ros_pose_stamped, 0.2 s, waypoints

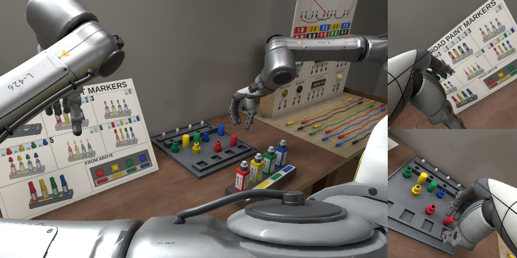R 611 -281 138, 0 -2 -100, 100 -10 0, 28, tips 15 29 134, 26 73 135, 7 73 135, -11 43 71. L 635 227 274, 0 0 -100, -100 0 0, 104, tips 9 10 133, 25 -112 135, 7 -113 135, -11 -113 131. Base. Camera 41 371 530, 70 -56 -44, -61 -79 3
right_pose: {position: {x: 0.6108, y: -0.2813, z: 0.1385}, orientation: {x: 0.740, y: 0.673, z: -0.006, w: 0.005}}
right_gripper: {position: 0.0284}
right_thumb: {thumb_x: 0.0150, thumb_y: 0.0286, thumb_z: 0.1339}
right_index: {index_x: 0.0257, index_y: 0.0728, index_z: 0.1353}
right_middle: {middle_x: 0.0070, middle_y: 0.0735, middle_z: 0.1351}
right_ring: {ring_x: -0.0106, ring_y: 0.0431, ring_z: 0.0712}
left_pose: {position: {x: 0.6347, y: 0.2272, z: 0.2744}, orientation: {x: -0.707, y: 0.707, z: 0.001, w: 0.000}}
left_gripper: {position: 0.1037}
left_thumb: {thumb_x: 0.0088, thumb_y: 0.0099, thumb_z: 0.1331}
left_index: {index_x: 0.0249, index_y: -0.1125, index_z: 0.1348}
left_middle: {middle_x: 0.0065, middle_y: -0.1126, middle_z: 0.1353}
left_ring: {ring_x: -0.0114, ring_y: -0.1133, ring_z: 0.1313}
base: {forward: 0.0000, left: 0.0000, turn_left: 0.000}

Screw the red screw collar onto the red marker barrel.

right_pose: {position: {x: 0.6544, y: -0.2680, z: 0.1188}, orientation: {x: 0.725, y: 0.689, z: -0.002, w: 0.006}}
right_gripper: {position: 0.0280}
right_thumb: {thumb_x: 0.0146, thumb_y: 0.0284, thumb_z: 0.1339}
right_ring: {ring_x: -0.0106, ring_y: 0.0432, ring_z: 0.0711}
left_pose: {position: {x: 0.6348, y: 0.2273, z: 0.2743}, orientation: {x: -0.707, y: 0.707, z: 0.001, w: 0.000}}
base: {forward: 0.0000, left: 0.0001, turn_left: 0.000}
